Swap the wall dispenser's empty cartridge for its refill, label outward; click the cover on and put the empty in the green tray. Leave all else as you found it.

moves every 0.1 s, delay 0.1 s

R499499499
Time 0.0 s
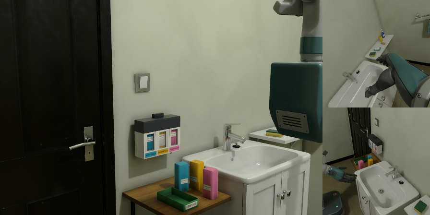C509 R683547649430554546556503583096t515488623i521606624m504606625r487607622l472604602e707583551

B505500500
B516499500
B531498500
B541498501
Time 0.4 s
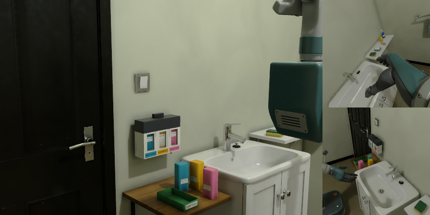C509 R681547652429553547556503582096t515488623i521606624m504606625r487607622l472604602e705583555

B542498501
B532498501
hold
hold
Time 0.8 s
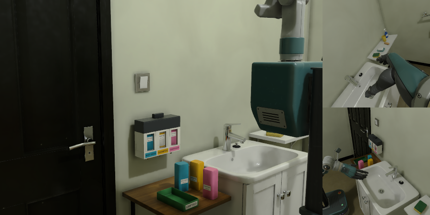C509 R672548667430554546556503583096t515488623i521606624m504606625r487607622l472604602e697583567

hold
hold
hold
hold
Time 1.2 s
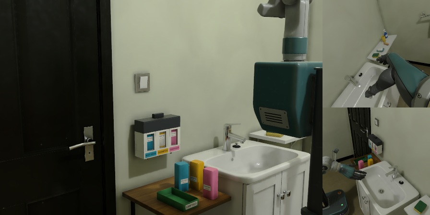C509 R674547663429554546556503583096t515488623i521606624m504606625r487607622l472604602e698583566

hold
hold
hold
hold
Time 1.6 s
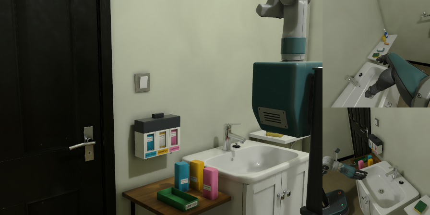C509 R674547664429554546556503583096t515488623i521606624m504606625r487607622l472604602e698583566

R487500498501498499500t500505501i500495501m500494500r500495500l500496502
R474501496502495498500t500511501i500489501m500489500r500489500l500492504
R460501495502492497500t500511501i500488501m500488500r500488500
R452501494503491496500t500512500i500488500m500488500r500488500l500495502
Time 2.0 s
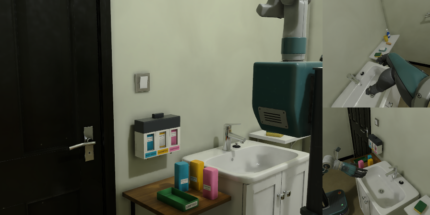C509 R665547663428554543551500586083t515498624i521595626m504596625r488596622l472598606e697583567

R446502493503490495500t500512500i500489500m500488500r500488500l501494503
R443502493504489495500t500505500i500501500m500497500r500494500l501493503
R442502493504489495500t500514500i500494500m500496500r500494500l500490502
R442502493504489495500t500502500i500498500r500498500l500495501
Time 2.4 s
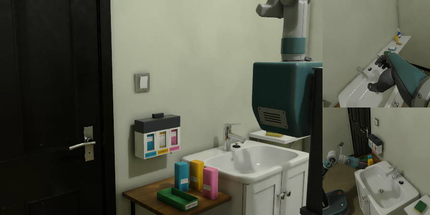C509 R643548660426557535538492592064t515509625i521588626m504587625r488586622l473589609e697583570

R442501493503489495500t500503500m500495500r500496500l500496500e503491519
R442501493503489496500t500504500i500498500m500498500r500498500e503488523
R442501492504489496500t501524496i500488499m500494499
R442502492504489495500t500499500i500499500m500498500
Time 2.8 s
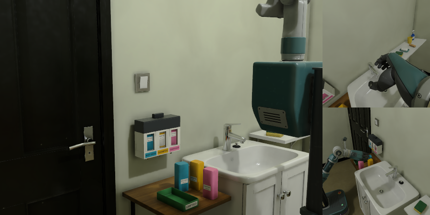C509 R620549657425560527523486596047t515520624i521581626m504582625r488583622l473585609e697579580

R442501492504489495500i500501500
R442501493503489495500
R442502493503489496500m500501500
R443502493504489495500
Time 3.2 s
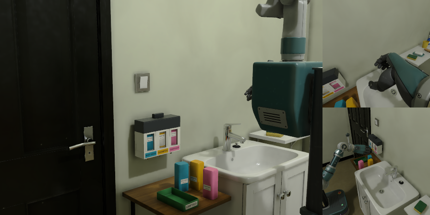C509 R597550654426565518507481598054t515513625i521582626m504581625r488583622l473585609e695571596

R442501493504489496500e471493539
R442500493504489496500e460502537
R441501493503489496500e452509532
R442502492503488495500e449510528
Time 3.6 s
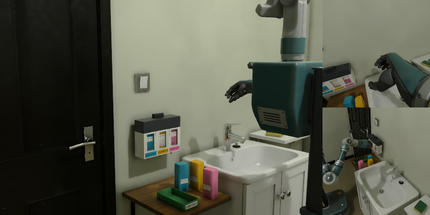C509 R574551652428568510491476597055t515512625i521582626m504582625r488583622l473585609e680571611

R441501491503488495500e448509524
R442501491504489496500
R442501492504489496500
R442502492504489495500
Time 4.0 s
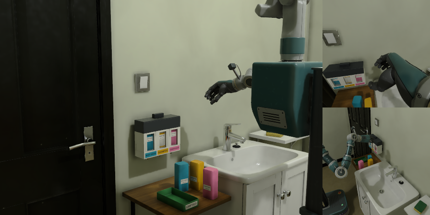C509 R551552648431573503474472592055t515512625i521582626m504582625r488583622l473585609e658574620

R442501492503489495500
R442501492503489496500
R442501492503489496500
R443502492504489496500
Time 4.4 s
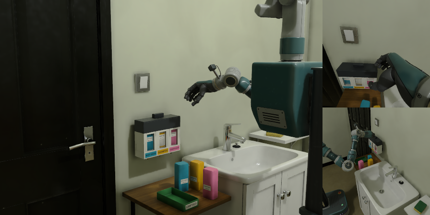C509 R528553645437577496458470586055t515512625i521582626m504582625r488583622l473585609e637572624

R448501492504490496500e460488505
R455501493503492497500e466487503
R465500495502494498500
R473500495501495499500
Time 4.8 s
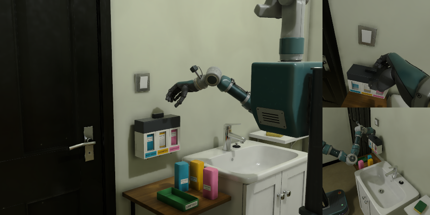C509 R509554643442581492446469578055t515512625i521582626m504582625r488583622l473585609e622567625

R485500497501497499500
R494499498
hold
hold
hold
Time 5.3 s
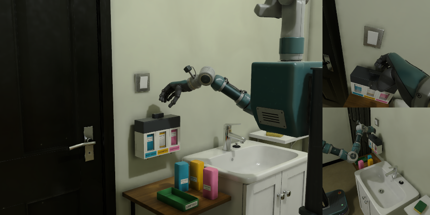C509 R505554642443581491444469577055t515512625i521582626m504582625r488583622l473585609e619566625

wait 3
R500500497
hold
hold
R499499498
hold
hold
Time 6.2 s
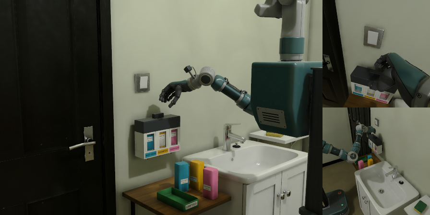C509 R505554642443581491444469577055t515512625i521582626m504582625r488583622l473585609e619566625

R496502502500499497500t500505500i500495500m500495500r500495500l500495500
R492506506500497493500
R486510511499495489500t500505500i500495500m500495500r500495500l500496500
R481513514499493486500t500504500i500494500m500495500r500495500l500496500
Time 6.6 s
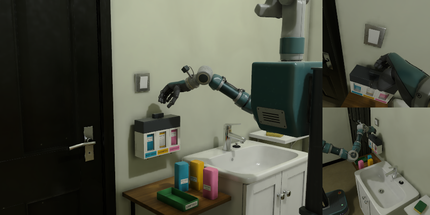C509 R502556644450586489439474575045t515517625i521577626m504577625r488578622l473580609e615562626

R478516517499493484500t500504500i500494500m500495500r500495500l500495500
R478519517499493485500t500504500i500494500m500495500r500495500
R483522514499496490500t500504500i500494500m500495500r500495500l500495500
R490524509t500505500i500494500m500495500r500495500l500495500
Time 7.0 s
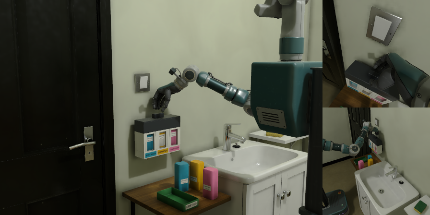C509 R495564651469594483429488569034t515521625i521569626m504571625r488571622l473574609e604553626

R496521504501500499500t500505500i500494500m500495500r500495500l500495500
R499514500t500505500i500494500m500495500r500495500l500495500
R500507499t500505500i500494500m500495500r500495500l500495500
Rt500505500i500494500m500495500r500495500l500495500
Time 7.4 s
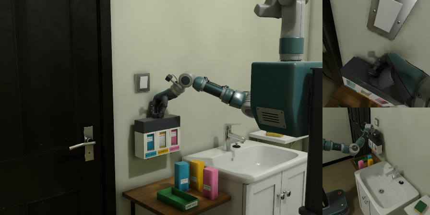C509 R494570653469594484428488569021t515527625i521562626m504564625r488566622l472567609e603555624

R500501498t500505500i500499500m500495500r500494500l500495500
Rt500500499i500500499m500495500l500495500
Rm500495500r500494499l500495500
Rt500511497i500492498m500498499r500492499l500493500
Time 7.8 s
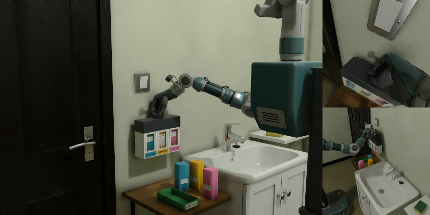C509 R493570653469594485429488569018t515527624i521562626m504559626r488562622l472561609e603555624

Rt503531489i499483494m500494496
Rt506547477i499475489m501489494r500496500
Rt507550471i498472486m501487493
Ri500471486m501486493r501492497
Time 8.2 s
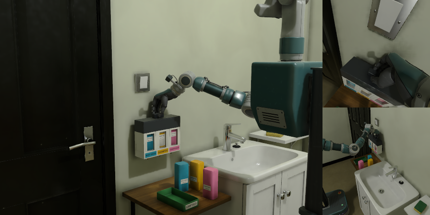C509 R494570653469594485428488569013t515532624i520560626m505559625r487559622l472556609e603555624

R500500499
R500496499
R499491498
R499485498
R500478498
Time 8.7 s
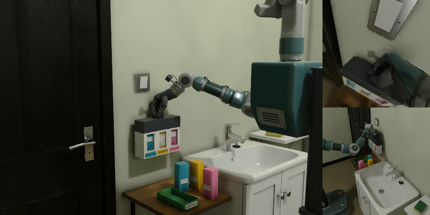C509 R494570653470594484428489569013t516531624i520560626m505559625r488558622l472556609e603554625

R501473497
R501476498t504542477i499473487m499487493r500495498
R500475498t503540479i499474488m499488494r500496498
R502480498t504544476i499472487m500487494r500495498
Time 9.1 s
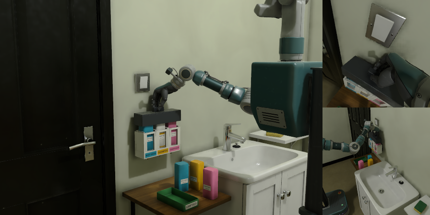C509 R494560653469594484429488569013t517532624i521561626m504559625r487557622l472556609e601549626

R503485498t505548471i497470485m501486493r501494498
R503492499
hold
hold
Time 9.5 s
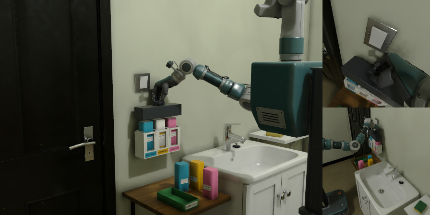C509 R495555653470594484429488569013t517532624i521561626m503559625r488557622l472556609e601548626

hold
R510499504501500502500t503542477i498474488m501488494r500495498e511502505
R522498511503500503500t501535483i498478491m501490495r500496498e522505509
R538497521505501505500t500531487i498480493m501491496e537511512
R546496525506501506500t499528488i500482493m501492496r501497499
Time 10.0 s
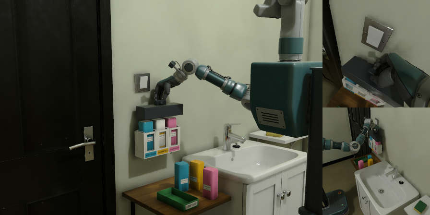C509 R500555656467593487429485569013t517532624i518561626m504559625r487556621l472556609e610550629

R552496529507501507500t499525490r501499500
R552496529508500506500t498524491m501493497
R552496530508500506500t498524492i500484494r500498499
R551497530507500506500t499523492i499486495m500494497
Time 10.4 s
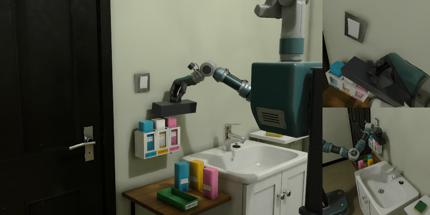C509 R520553669458591496432472567014t515530624i521560626m505559625r488558622l472556609e630556632

R551502530506501506500
R550508530505501505500t500523492i499488495e546507495
R545519530503501503500i500487496e540506494
R539529530t500522493
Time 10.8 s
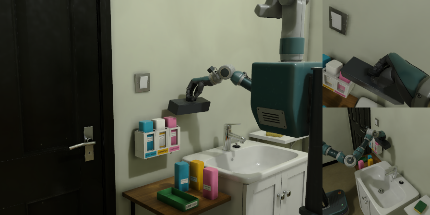C509 R540555682451587504435461566015t515530625i520560626m504559625r487558622l472556609e648559630

R529541527499500498500
R520548524496500496500
R512554519494500495500i499488496m500495498r500498499
R507557516493500494500
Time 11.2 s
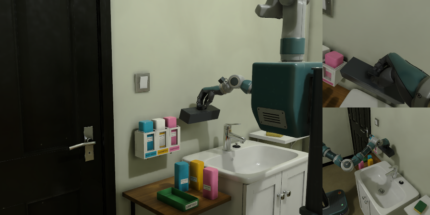C509 R551572693454589501434465567015t514529625i521559626m504559625r487558622l472556609e652562628

R505558514493500493500
R504557515493500493500
R504557515493500493500
R504555514493500493500
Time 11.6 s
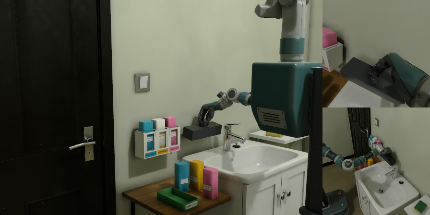C509 R554596700462592492432478570015t514530625i521560626m504559625r487558622l472556609e644565628

R503548510494500494500
R501538505496501496500
R500526501498501498500
R500516499499500498500
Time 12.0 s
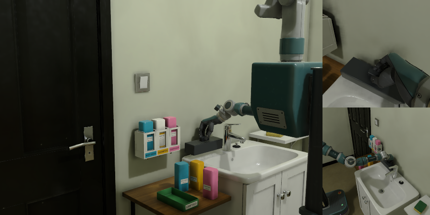C509 R555614704468594484431488571015t514530625i521560626m504559625r487558622l472556609e634566627

R500507498
R500501498
hold
hold
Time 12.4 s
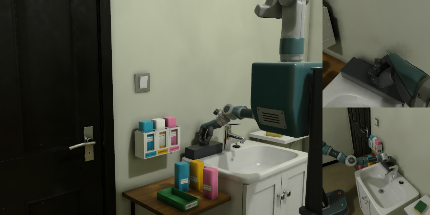C509 R555618704470594484430490571015t514530625i521560626m504559625r487558622l472556609e632566627

Rt502522493
R500499498
hold
R500500498
R500501498
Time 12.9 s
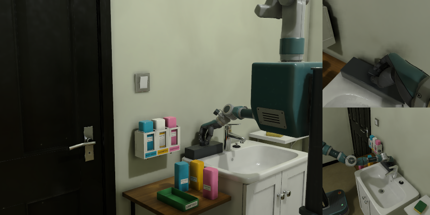C509 R555618704470594484430490571015t515530625i521560626m504559625r487558622l472556609e632566627

R500503498
R500499498
hold
hold
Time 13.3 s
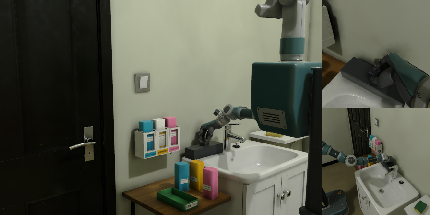C509 R555618704470594484430490571015t515530625i521560626m504559625r487558622l472556609e632566627

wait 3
R500498498t501516495i500490496m500496498r500499500
Rt500506499i500497499m500499500
R500497498t500499500i500501500m500501500r500501500l500501500
R500495497t500499500i500501500m500501500r500502500l500502500
R501487496t500499500i500502500m500502500r500502500l500503500
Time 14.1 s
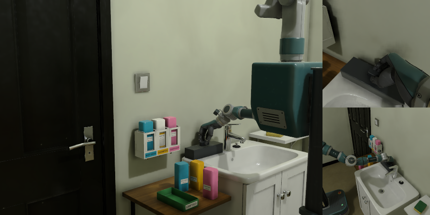C509 R555618704470594484430490571018t515528625i521561626m504560625r487559622l472556609e632566627

R501476495500501501500t500498500i500502500m500503500r500503500l500503500
R497462488501502504500t500495500i500506500m500505500r500507500l500507500
R491454480502502508500t500491499i500511499m500510499r500511500l499515500
R486450474502503511500t500488499i500514499m500514500r501511500l500516501
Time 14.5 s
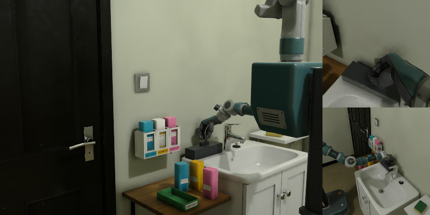C509 R554607701466593485432487572026t515524625i521566626m504565625r487565622l472562609e641566627

R483451472502504513500t500486499i500516499m500517500r501513500l500519500
R481453470502504513500t500488500i500514500m500515500r500514500l501514500
R479454469502504512500i500508500r500512500
R475457468502503511500l501504500
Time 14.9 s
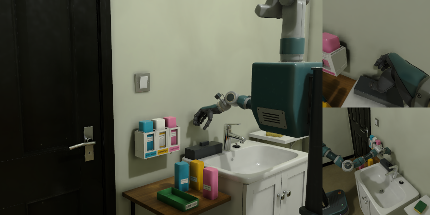C509 R547588691450586490439474575061t515509624i521585625m504584625r488582622l472585610e648569625

R470462466502503509500l500503499
R464468465502502507500
R459473464502501504500l500501499
R456481464502500500500l499504499
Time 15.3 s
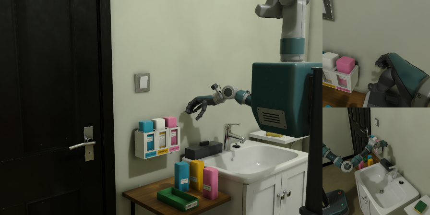C509 R534573678440580494446465576064t515507624i521586625m504587625r488586622l473586610e643572624

R453486464
R452491464501499497500
R451492464501499496500l500501500e457494499
R451493465501499495500
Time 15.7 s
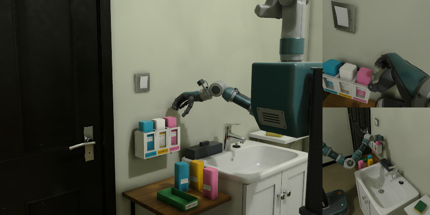C509 R516568664442581495444465575064t515507624i521586625m504587625r488586622l472590609e627572623

R451495466502499495500l501499500
R455505471501499496500
R462516478501499496500
R476528490
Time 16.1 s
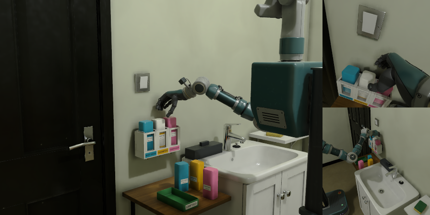C509 R497568652447585496441467574064t515507624i521586625m504587625r488586622l473589609e611570620

R488532499
R497529502
R499518500
R499508498
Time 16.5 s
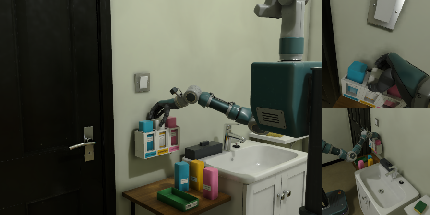C509 R493579651449586496440468574064t515507624i521586625m504587625r488586622l473589609e610573617

hold
hold
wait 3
Rt500506500i500494500m500494500r500495500l500494500
Rt500511500i500489500m500489500r500489500l500489500
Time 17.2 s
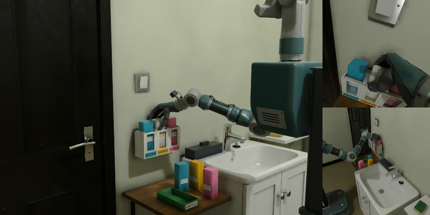C509 R492580651449586496440468574064t515507624i521586625m504586625r488586622l473588609e610573617

Rt500512500i500489500m500488500r500489500l500489500
Rt500502500i500499500m501500500r500495499l500496500
Rt501507499i500497500m501500500r500497499l500498500
Rt501514498i500494499m500499499
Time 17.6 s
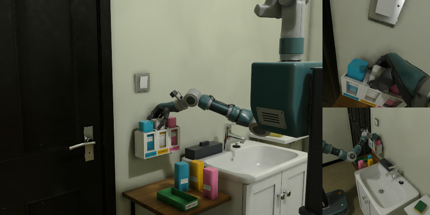C509 R492580651449586496440468574048t515515625i521578625m504578625r488576622l473577609e610573617

Rt501517497i500492499m500496499
Rt501517497i500490498m500494499l500499500
R500493499t500517497r500497500l500496500
R500482499
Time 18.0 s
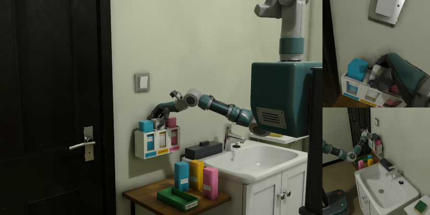C509 R492580651449586496440468574044t516517624i521576625m504576625r488575621l473575609e609573617

R500467497501500501500
R502453495503500502500e497483511
R505444491505500504500e500483512
R510443486507500506500
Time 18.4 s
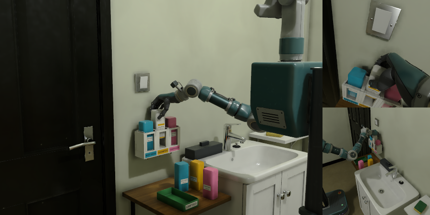C509 R493563650447585498441464573044t516517624i521576625m504576625r488575622l473573609e609568620

R516458474506500505500
R523478460504500503500
R527496449502500501500
R529503446501500501500
